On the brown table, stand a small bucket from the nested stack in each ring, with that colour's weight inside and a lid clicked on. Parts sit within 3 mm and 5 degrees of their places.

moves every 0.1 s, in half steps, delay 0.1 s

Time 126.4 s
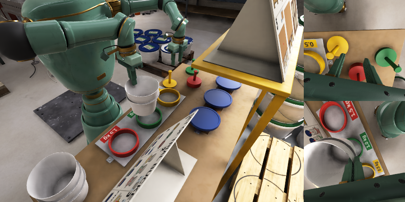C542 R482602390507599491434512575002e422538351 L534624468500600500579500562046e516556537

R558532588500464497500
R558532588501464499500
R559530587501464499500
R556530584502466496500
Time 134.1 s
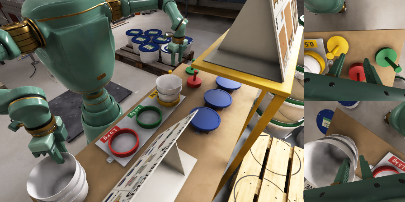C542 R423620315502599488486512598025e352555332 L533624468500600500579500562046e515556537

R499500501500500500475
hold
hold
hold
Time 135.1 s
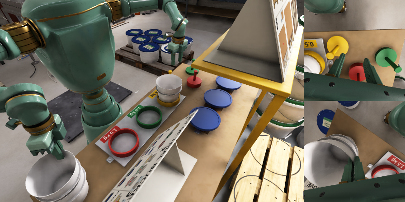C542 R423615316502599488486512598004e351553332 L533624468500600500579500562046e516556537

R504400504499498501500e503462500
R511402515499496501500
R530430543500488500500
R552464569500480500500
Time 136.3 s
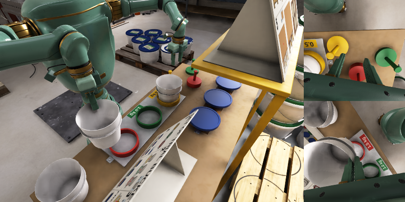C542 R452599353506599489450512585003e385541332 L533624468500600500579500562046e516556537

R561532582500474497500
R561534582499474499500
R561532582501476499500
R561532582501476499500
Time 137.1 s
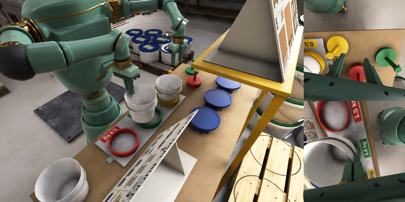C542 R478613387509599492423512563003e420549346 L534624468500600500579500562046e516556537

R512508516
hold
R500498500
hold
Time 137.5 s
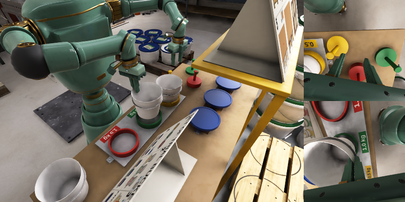C542 R480615390510599493421512560004e421550348 L533624468500600500579500562046e516556537

hold
hold
R500514500499500499500
R500530500
R500546500
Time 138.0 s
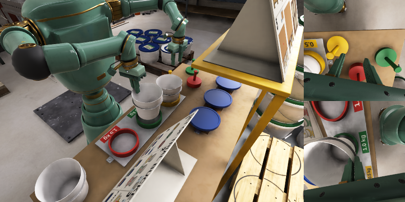C542 R480618390510599492421512560004e422552348 L533624468500600500579500562046e516556537

R500554500
R500546500
R500528500500500500518
R499512501
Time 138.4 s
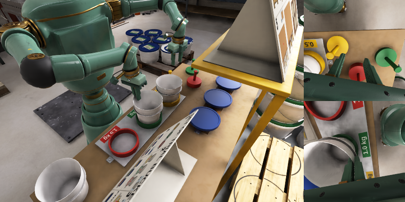C542 R481627390510599492421512560008e422558348 L534624468500600500579500562046e516556537

hold
hold
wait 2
R499484501
R496464498
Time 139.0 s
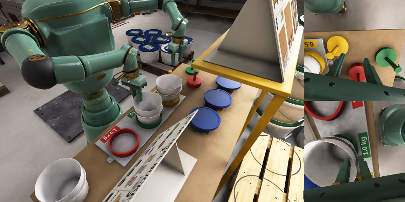C542 R480628390509599492421512560022e422558348 L534624468500600500579500562046e516556537

R488444484500506500500
R476438465500514500504
R458458438500524500500
R443486419500532500500
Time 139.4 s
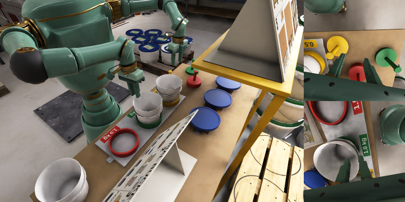C542 R477616385510599492425513565025e415550343 L534624468500600500579500562046e516556537

R437502409499536501500
R437504406499538501500
R438504408500538500500
R437504409500536500500
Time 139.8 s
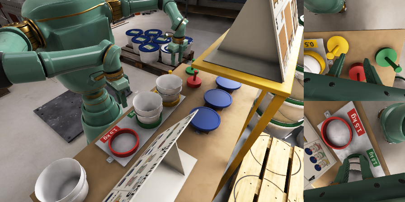C542 R464616366507599489445513583026e397549334 L534624468500600500579500562046e515556537

R435504407500536503500
R438504408500536503500
R438504408499536501500
R437504409499536501500
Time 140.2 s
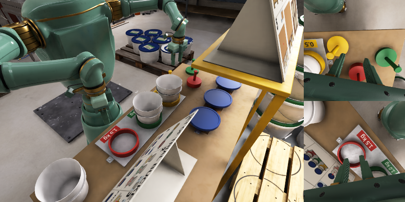C542 R450617346504599488469512594026e379550330 L533624468500600500579500562046e515556537

R437502409500536500500
R438502410500536500500
R439502412499536501500
R444504416499534501500
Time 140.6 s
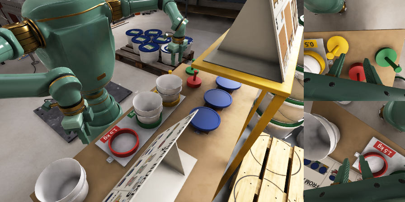C542 R436618326501599488495512599026e364552330 L533624468500600500579500562046e515556537

R457502437500526500500
R472500460500516500500
R487500479
R496500496497502500500
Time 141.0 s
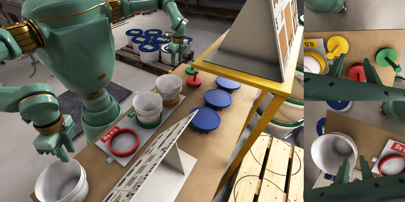C542 R428619314499599489512512599026e359553330 L533624468500600500579500562046e515556537

hold
hold
R499510501
R500522503
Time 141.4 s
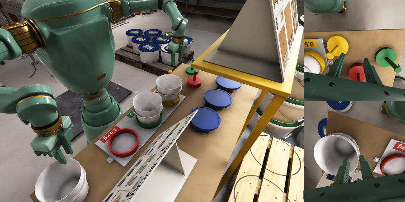C542 R428619314499599487512513598026e358553330 L533624468500600500579500562046e516556537

R498538504
R497548506
R497544506
R498528504
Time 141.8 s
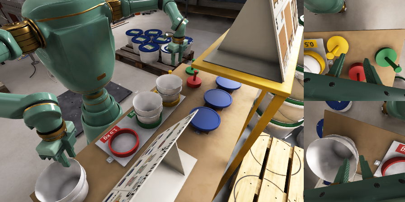C542 R428628315498599487512513598026e359557330 L533624468500600500579500562046e516556537

R499512501
R499504501
hold
R499498501500500500474
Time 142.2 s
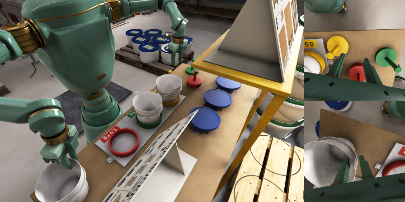C542 R427631315498599487512513598026e359557330 L533624468500600500579500562046e516556537

hold
R500498500
hold
hold
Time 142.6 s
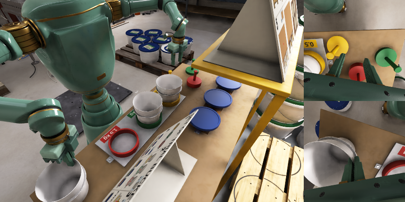C542 R427631315498599487512513598003e359557330 L533624468500600500579500562046e516556537

hold
R500484503
R505468509500498500500
R522456531500494500500
R541450555500492500500
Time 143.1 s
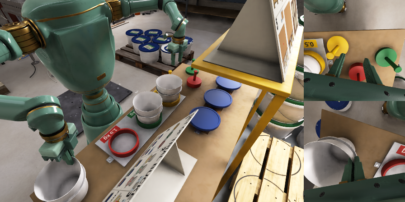C542 R428626317499599487511513599003e360555330 L533624468500600500579500562046e516556537

R556454571501488501500
R561462577501486501500
R562470581500486500500e574470501
R562476584500488500500e576472504
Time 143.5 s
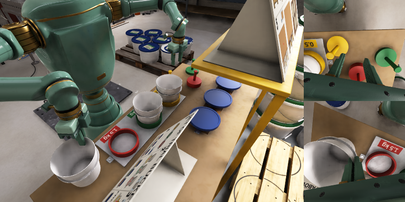C542 R441617332499599487502513599003e373550330 L534624468500600500579500562046e516556537

R563484585500488500500
R565492584501486499500
R564496583501486499500
R560500578500488500500
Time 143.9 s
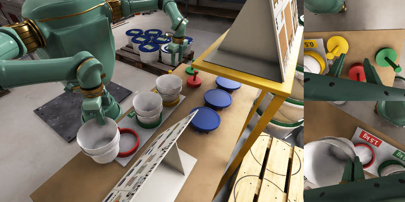C542 R455614350501599488493512599003e391547332 L534624468500600500579500562046e516556537

R545500559500490500500
R528500537501492499500
R512498516
R503498506
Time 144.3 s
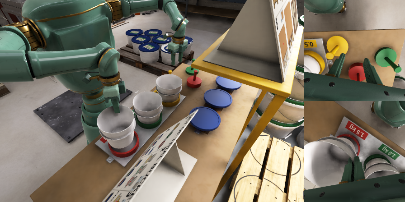C542 R464615361501599488486512598003e400546335 L534624468500600500579500562046e516556537

hold
hold
R499514499
R497532500497500500500
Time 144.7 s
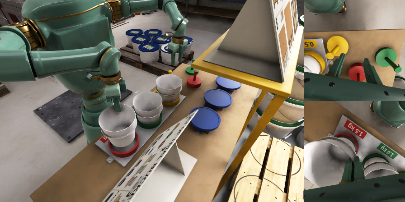C542 R464615361502599488486512598003e401547335 L534624468500600500579500562046e516556537

R497548500
R499554501
R500546500
R499530501500500500519
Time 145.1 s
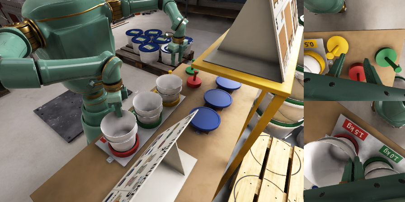C542 R464625361501599487486513598003e402553335 L534624468500600500579500562046e516556537

R499514501
hold
hold
hold
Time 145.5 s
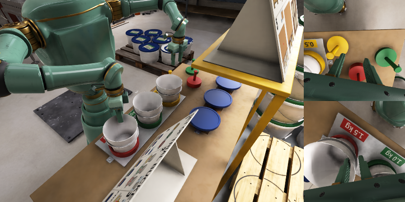C542 R464628361501599487486513598022e402554336 L534624468500600500579500562046e516556537

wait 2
R499482501 L495500494500504500500
R496464498 L488498484500508500500
R482442489 L477498472500516500500
R461430481500500500524 L468498459500524500500
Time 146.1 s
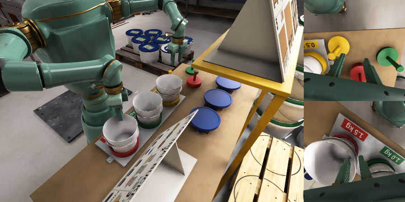C542 R463623361501599487486513598022e400550335 L532624466500600500581500559046e517556534

R435444470 L464500454500526500500
R413468457 L466500456500526500500
R401482449 L474498465500520500500
R398484449 L483498478500512500500
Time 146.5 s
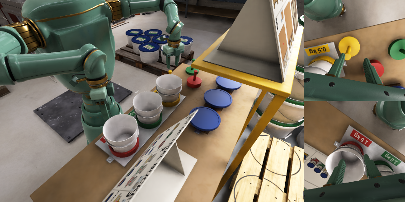C542 R449613354502599487486513598046e380546330 L525624456500600500591500542046e520557527

R399484451 L492500491
R401484452
R403482452
R408484454
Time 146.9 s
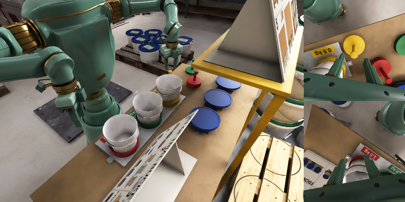C542 R427609343502599487486513598046e354549332 L524624454500600500592500539046e520557525

R428488465
R453494478
R478496488
hold
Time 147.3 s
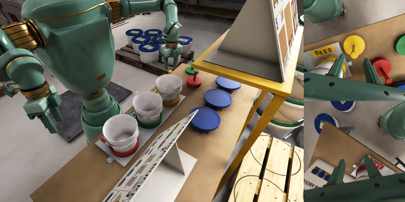C542 R414607337502599488486513598046e341552335 L524624454500600500592500539046e520557525

R497500500499500501500
R499500501
L499500501
L500512500
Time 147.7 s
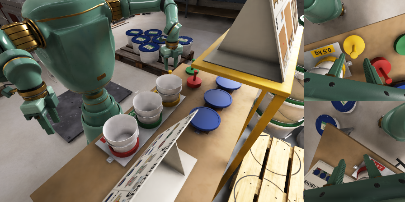C542 R414607336501599487486513598046e341552335 L524624454500600500592500539046e520557525

L500526500
L499546501
L499558501
L497552500
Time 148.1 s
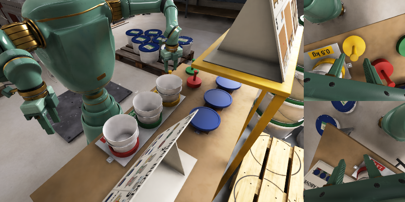C542 R414607336501599487486513598046e341552335 L524631455500600500592500539046e520561524

L499534499e500512494
L500516500e500500497
hold
hold
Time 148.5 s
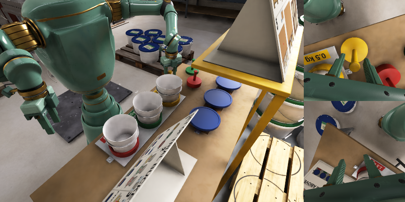C542 R414607336501599487486513598046e341552335 L523638454500600500592500539046e520562523

L500498500500502500460
L500498500500502500460
L499500501500500500462
hold
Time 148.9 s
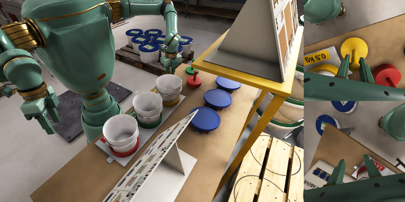C542 R414607336501599487486513598046e341552335 L523638454500600500592500538021e520562523

hold
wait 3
L500484500
L500462500
L501428499
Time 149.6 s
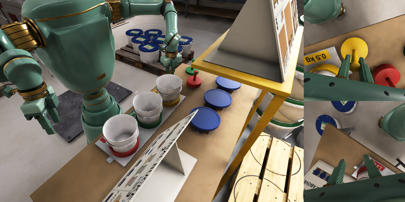C542 R414607336501599487486513598046e341552335 L524635454500600500592500539021e520561524

L499402499
L499388499
L500386497
L500386494
